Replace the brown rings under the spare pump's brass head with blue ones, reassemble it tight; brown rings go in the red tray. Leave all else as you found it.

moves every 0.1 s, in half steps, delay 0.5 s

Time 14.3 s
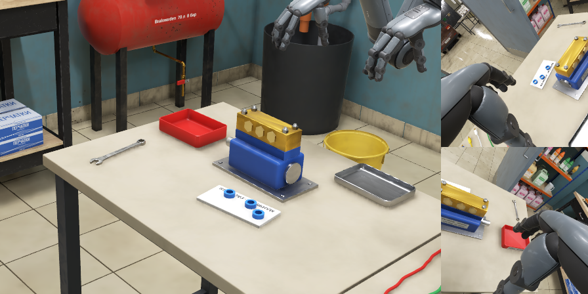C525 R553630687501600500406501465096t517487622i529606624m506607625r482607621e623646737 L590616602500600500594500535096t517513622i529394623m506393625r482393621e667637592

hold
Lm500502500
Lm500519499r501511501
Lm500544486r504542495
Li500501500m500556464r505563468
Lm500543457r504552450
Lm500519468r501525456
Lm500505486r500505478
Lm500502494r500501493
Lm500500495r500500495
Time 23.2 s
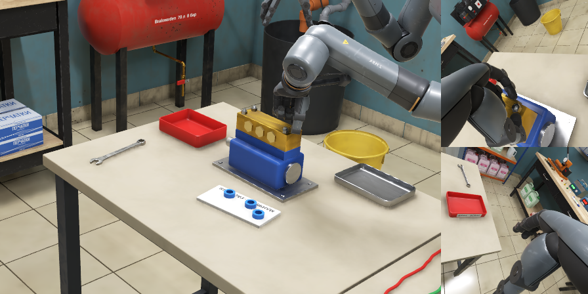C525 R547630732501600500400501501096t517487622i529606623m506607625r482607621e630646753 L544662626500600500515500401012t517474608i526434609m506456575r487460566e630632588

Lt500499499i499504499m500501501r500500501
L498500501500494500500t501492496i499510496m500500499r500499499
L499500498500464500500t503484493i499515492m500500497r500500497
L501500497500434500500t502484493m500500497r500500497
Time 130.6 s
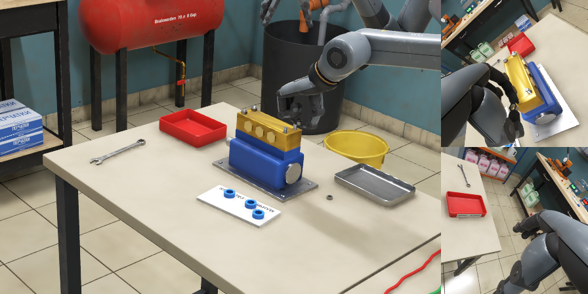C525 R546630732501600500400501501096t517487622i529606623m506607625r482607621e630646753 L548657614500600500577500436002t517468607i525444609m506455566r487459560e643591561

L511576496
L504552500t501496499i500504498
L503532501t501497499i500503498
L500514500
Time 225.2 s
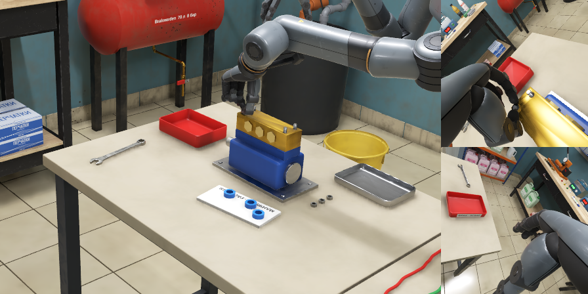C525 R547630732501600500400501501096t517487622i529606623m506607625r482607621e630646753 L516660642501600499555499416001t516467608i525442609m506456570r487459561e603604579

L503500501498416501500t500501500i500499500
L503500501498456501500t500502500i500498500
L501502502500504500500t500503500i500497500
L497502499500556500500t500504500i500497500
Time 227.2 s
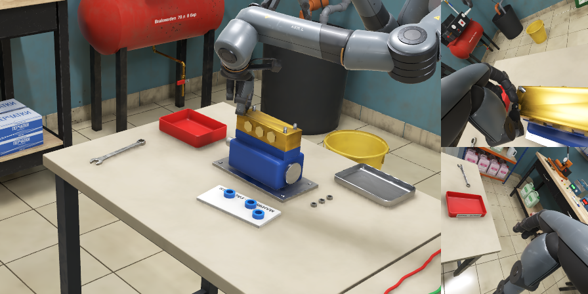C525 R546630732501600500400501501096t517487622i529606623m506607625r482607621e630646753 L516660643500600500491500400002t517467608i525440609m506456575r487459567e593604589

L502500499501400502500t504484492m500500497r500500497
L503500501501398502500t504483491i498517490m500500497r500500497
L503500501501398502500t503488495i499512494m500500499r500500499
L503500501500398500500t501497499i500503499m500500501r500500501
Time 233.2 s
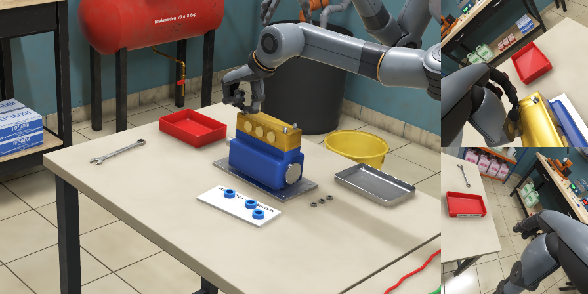C525 R546630732501600500400501501096t517487622i529606623m506607625r482607621e629646753 L516660642501600499582498442001t517467607i525443608m506456568r487459559e609608578

Lt500503500i500497500r500500501
L502500499500498500500t500504500i500497500
L501500497t500503500i500496500m500500502r500500503
Lm500500504r500501505
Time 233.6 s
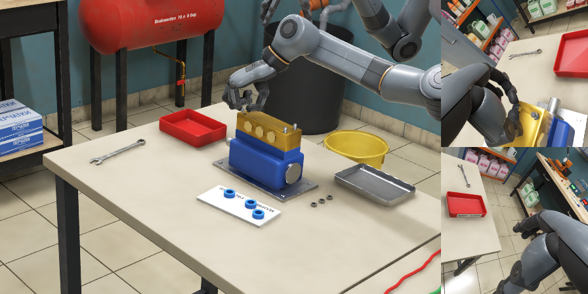C525 R546630732501600500400501501096t517487622i529606623m506607625r482607621e629646753 L517660642500600501599500512001t517467607i525443608m506456567r487459559e612621585

Lt501501501i500497501m500500505r500501505
L498500501500522500500m500500504r500500504
L498500501500562500500
L497500499500592500500
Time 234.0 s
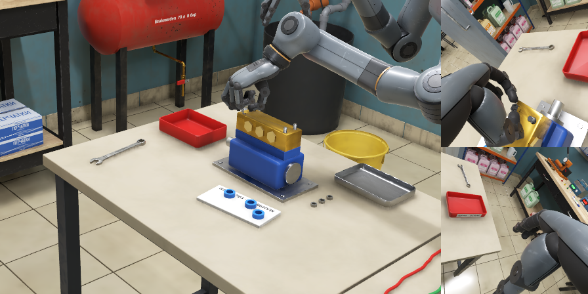C525 R546630732501600500400501501096t517487622i529606623m506607625r482607621e629646753 L518660642500600500597500523006t516470607i525440608m506456568r487459560e611623589

L497500499500602500500m500500501r500500501
L498498501503600501500
L498498504503598501500
L497498502502598499500t500495500i500505500
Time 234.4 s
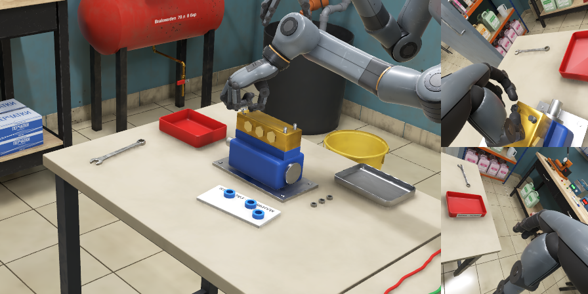C525 R546630732501600500400501501096t517487622i529606623m506607625r482607621e629646753 L517660642500600500599500510008t517471607i525436609m506456574r487460565e611623588

L497498502502598499500
L499496505503598501500i500505500
L500496504503600501500t500498500i500501500
L500496504502586499500t500502500i500502499
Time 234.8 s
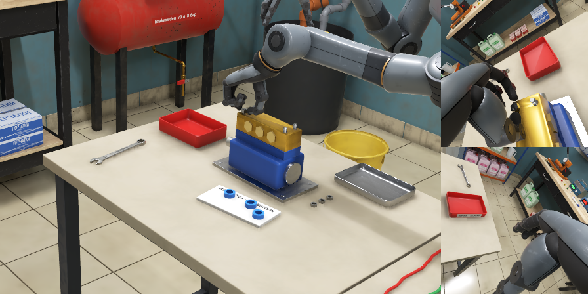C525 R547630732500600500400500501096t517487622i529606623m506607625r482607621e629646753 L517660642501600499585499448009t517472608i525436609m506456575r487460566e611611578

L501498502502548499500t501494497i499509495m500500498r500500498
L500500500500500500500t502487493i499515491m500500497r500500497
L501500497497446499500t503484491i499516490
L501500495497412499500m500500497r500500497
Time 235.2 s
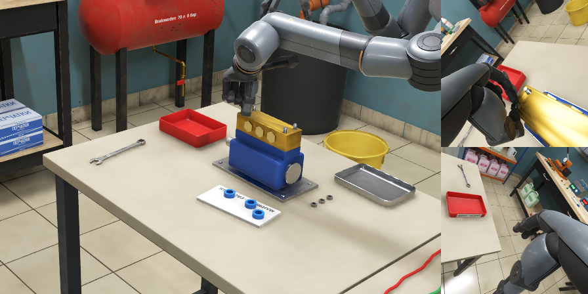C525 R546630732500600500400500501096t517487622i529606623m506607625r482607621e629646753 L516660643500600499520499402003t517468608i525440610m506456575r487460567e601604582

L501500495500402500500t503482490i499517489m500500497r500500497
L502500496500402500500i499518489m500500497e559512462
L502500496501404502500m500500497r500500497e555536483
L502500496501404502500
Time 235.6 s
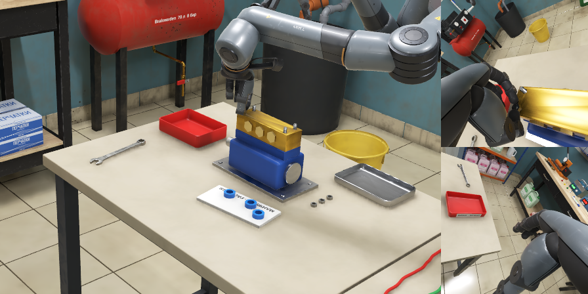C525 R546630732501600500400501501096t517487622i529606623m506607625r482607621e629646753 L516660643500600500500500400002t517467607i525442608m506456573r487460564e594604588

L503500498500400500500t505482490m500500497r500499497
L503500498500400500500t504487493i499513492m500500498r500500499
L503500498498400501500t502496498i500504498m500500501r500500501
L503500498498408501500t500501500i500499500
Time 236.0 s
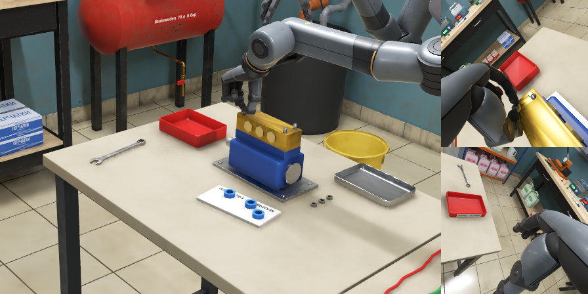C525 R546630732501600500400501501096t517487622i529606623m506607625r482607621e629646753 L516660642501600499565499424001t515467608i525442609m506456569r487460561e606605578

L503500501499442503500t500502500i500498500
L501500502500488500500t500503500i500497500
L500502500499542498500t500503500i500497500
L497500499500582500500t501504500i501495500m500500502r500500502
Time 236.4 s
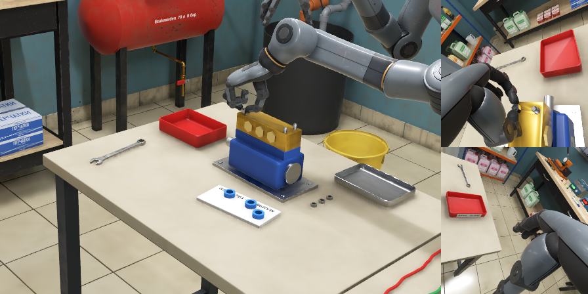C525 R546630732501600500400501501096t517487622i529606623m506607625r482607621e629646753 L517660642501600500599499487001t515467608i525443609m506456566r487459559e612616581

L497500499501598502500t501502500m500500504r500500504
L497498502501602502500t502501500m500500505r500500505
L498498504502600499500m500500504r500500504
L497498502502598499500t502497500i500503500m500500503r500500503
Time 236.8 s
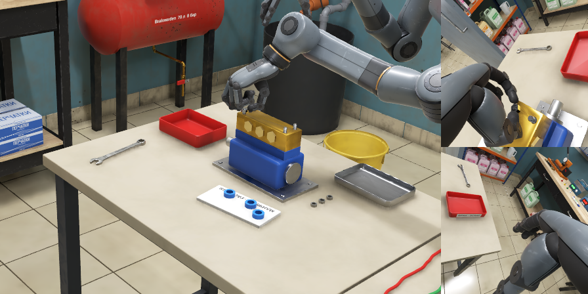C525 R546630732501600500400501501096t517487622i529606623m506607625r482607621e629646753 L517660642501600500599499515004t515469608i525440609m506456568r487459560e611623588

L497498502503600501500t501495500i500505500
L498496504503602501500
L499496505503602501500i500505500
L500496504502594499500t500498500i500500499
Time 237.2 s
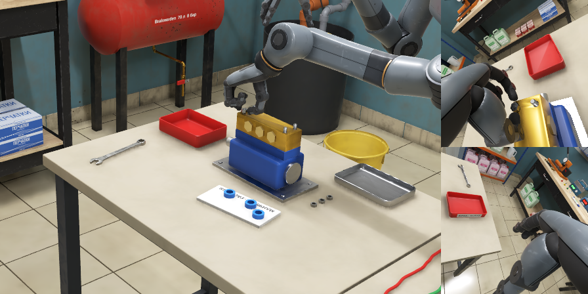C525 R547630732500600500400500501096t517487622i529606623m506607625r482607621e629646753 L517660642500600499585499447009t516471608i525436609m506456572r487460564e612613579

L500496504502562499500
L501498502502518499500t500502500i500502499
L502500499500462500500t500498498i499505498m500500499r500500499
L502500496499418498500m500500498r500500498
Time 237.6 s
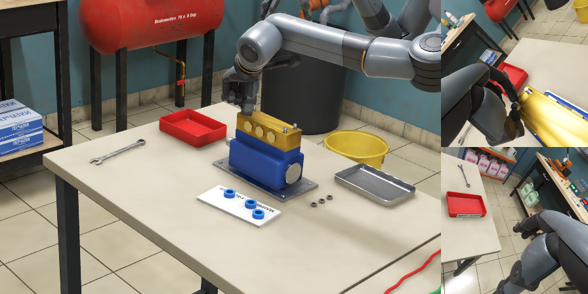C525 R546630732500600500400500501096t517487622i529606623m506607625r482607621e630646753 L516660642500600499527499404003t518467608i525440609m506456575r487460567e602604581

L502500496499402498500i500504499m500500497
L502500496500402500500t501497499i500505498r500500498
L502502499501402502500m500500498r500500498e558532477
L502502499501402502500t501496499i499506497e551556500
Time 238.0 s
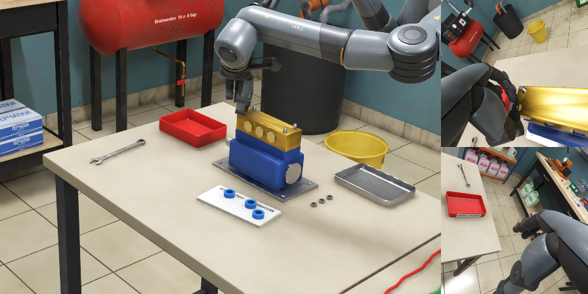C525 R546630732501600500400501501096t517487622i529606623m506607625r482607621e630646753 L516660643500600500491500400002t518467608i525440609m506456575r487460567e593604589

L503500498500402500500t501494498i499506497m500500498r500500498
L503500498498400501500t501495498m500500499
L504500500499398503500t501498499i500503499r500499500
L503500501499400503500t500501500i500500499m500500501r500500501
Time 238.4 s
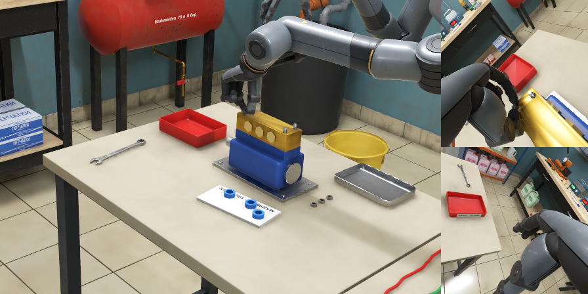C525 R547630732501600500400501501096t517487622i529606623m506607625r482607621e629646753 L516660642501600499561499421001t517466607i525442609m506456572r487460564e605604579

L503500501500430500500t500502500i500499500
L501500502500468500500t500502500i500498500
Lt500503500i500497500
Lt500504501i500496500
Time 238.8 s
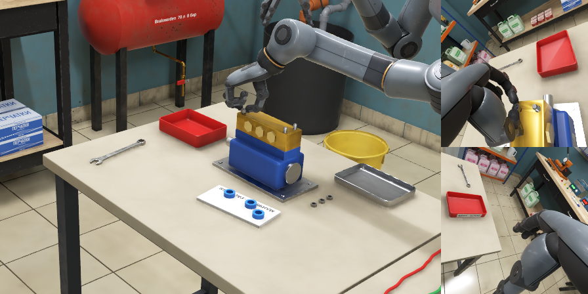C525 R546630732501600500400501501096t517487622i529606623m506607625r482607621e629646753 L517660642501600500596499472001t517466607i525442609m506456570r487459562e612616581

Lt500503500i500496500
Lt500501500m500500502r500500502
L500500500500504500500m500500503r500500503
L498500501500534500500i500499500m500500503
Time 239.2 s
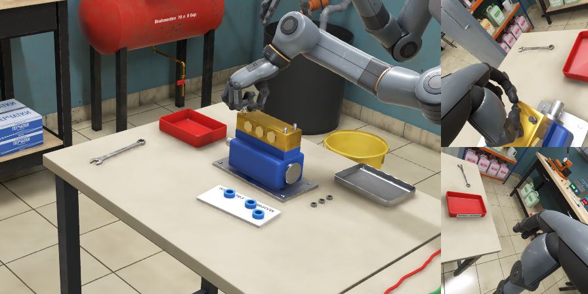C525 R546630732501600500400501501096t517487622i529606623m506607625r482607621e629646753 L517660642500600501597499523003t517468607i525441609m506456571r487459563e611624589

L498502501500574500500m500500502
L498500501500596500500r500500501
L498498501501602502500
L497498502503600501500
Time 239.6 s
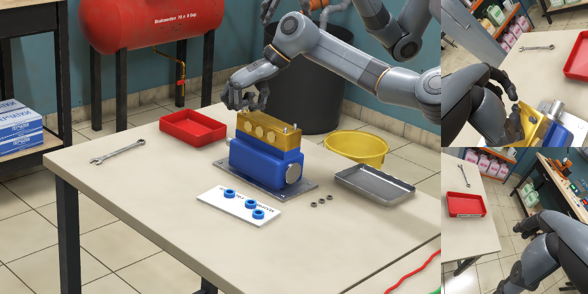C525 R546630732501600500400501501096t517487622i529606623m506607625r482607621e630646753 L517660642500600500597500522008t517471607i525437609m506456572r487460564e611624590

L498500504503598501500i500501500
L498498504502598499500t500496500i499505500
L498496501502600499500
L499496503503604501500i499505500
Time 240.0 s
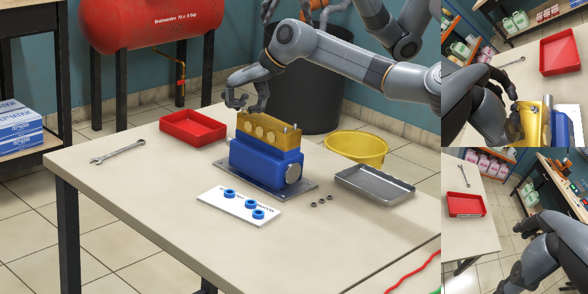C525 R547630732501600500400501501096t517487622i529606623m506607625r482607621e630646753 L517660642501600499597499478008t517471607i525436609m506456574r487459566e613618582

L500498504503602501500t500498500i499505500
L500498504502574499500i500500499
Lt501502500i500502499
L502500499500478500500t501494497i499508495m500500499r500500498
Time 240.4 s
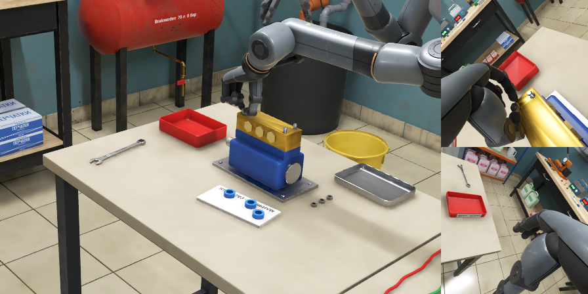C525 R546630732500600500400500501096t517487622i529606623m506607625r482607621e630646753 L516661642500600499558499418007t517470607i525437609m506456574r487460567e606607579

L502500496500430500500t502490495i499512494m500500497r500500497
L503500493499402498500t502489495i499510495
L503500493500398500500t503488495i499511494m500500497r500500497
L502502496501400502500t504487494i499513492m500500497r500500497
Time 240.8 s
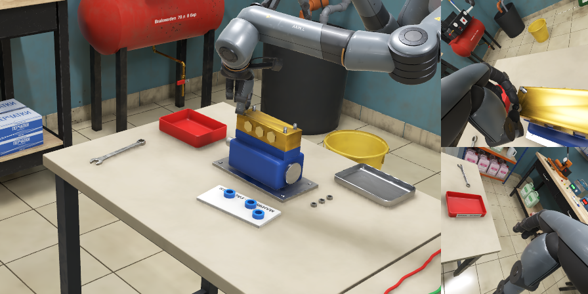C525 R546630732501600500400501501096t517487622i529606623m506607625r482607621e630646753 L516660643500600500491500400002t517467607i525441609m506456574r487460567e594604589

L503502498501400502500t504486493i499515491m500500497
L504502500500402500500t505485492i499516490m500500497r500500497e536548506
L504502500500400500500t505483492i499517490m500500497
L503502501501398502500t502492496i499509495m500500499r500500499
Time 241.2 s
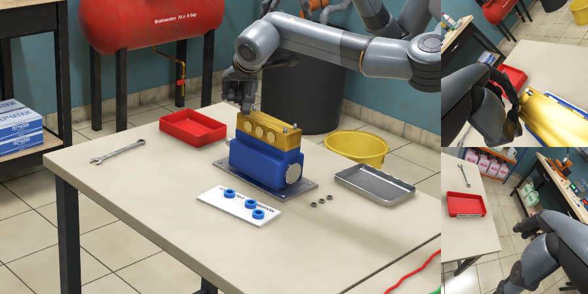C525 R547630732501600500400501501096t517487622i529606623m506607625r482607621e630646753 L516660643501600499542499409000t516466606i525443609m506456572r487460564e601605582

L503502501499398503500t500500499i500499500m500500502r500500502
L503502501498422501500t500501500r500500502
L501502502498462501500t500502500i500497500
Lt500503500i500497500
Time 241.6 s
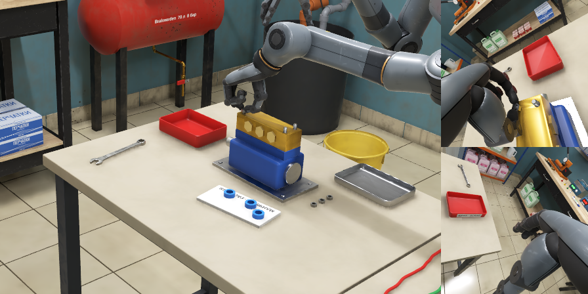C525 R546630732501600500400501501096t517487622i529606623m506607625r482607621e630646753 L517660642501600500592499460000t515466607i525443609m506456568r487459560e611610578

Lt500504501i500496500
Lt500504500
Lt501502501i500497500m500500502r500500502
Lt502501500i500498500m500500504r500500504
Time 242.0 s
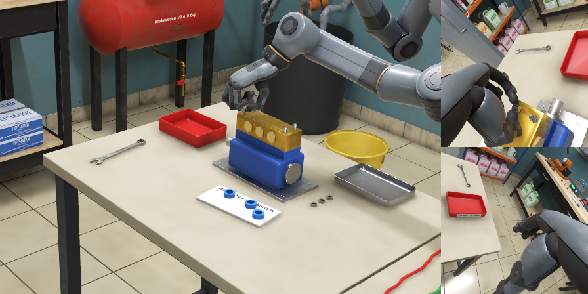C525 R546630732501600500400501501096t517487622i529606623m506607625r482607621e630646753 L517660642501600500598499521001t515467606i525442609m506456569r487459561e611622587

Lt502500501m500500504
L500500500500508500500i500499500m500500503r500500503
L500504500500536500500
L498508501502564499500m500500501
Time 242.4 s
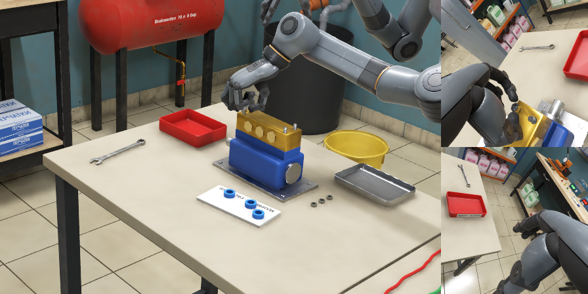C525 R546630732501600500400501501096t517487622i529606623m506607625r482607621e630646753 L517660642500600500597500523006t515470607i525438609m506456570r487459562e611623589

L498506501503576501500e508456455
L497500499503578501500
L498500501500578500500
L497498502501572502500t500497500i500503500
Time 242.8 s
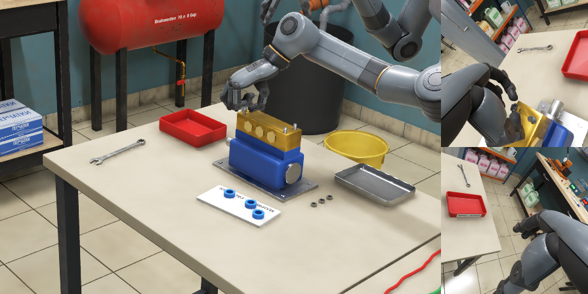C525 R546630732501600500400501501096t517487622i529606623m506607625r482607621e630646753 L517660642500600500598500520008t517471608i525436609m506456574r487460565e611622588

L498498501503542501500t500496500i499505500
L500498500502514499500
Lt500502500i499505500
Li499505500
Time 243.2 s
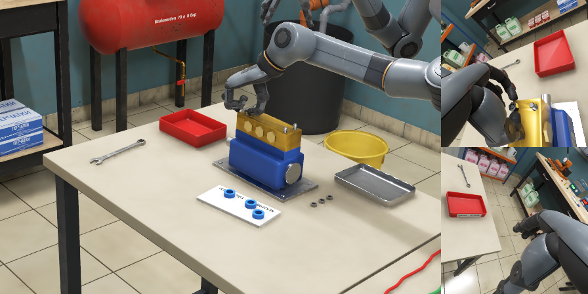C525 R547630732501600500400501501096t517487622i529606623m506607625r482607621e630646753 L517661642501600500595499469008t517471608i525436609m506456575r487460566e612614580

Li499505500
Lt500499499i500501499
Lt501496499i500502498m500500498r500500499
Lm500500497r500500497
